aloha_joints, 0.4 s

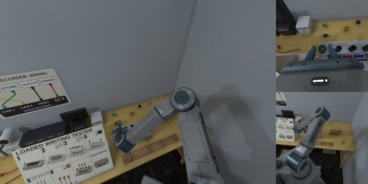R joints -16 64 56 127 33 -64 124, 352 475 880, 54 58 -62, 73 -68 -1, 44. Torso joints 548. Base. Camera 3 183 1570, 72 29 -63, 38 -93 0
[-0.287, 1.111, 0.984, 2.215, 0.574, -1.109, 2.165, 0.40, 0.548, 0.000, 0.000, 0.000]

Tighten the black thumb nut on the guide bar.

[-0.281, 0.971, 0.962, 2.108, 0.978, -0.718, 1.806, 0.40, 0.548, 0.000, 0.000, 0.000]
